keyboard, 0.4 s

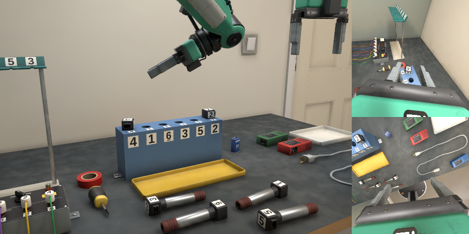R 345 15 735, 0 100 0, 97 0 26, 110. L -57 66 743, -87 49 -4, -4 1 100, 50. Camera 344, 0 24 97, 100 1 0

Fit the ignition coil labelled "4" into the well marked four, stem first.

esc
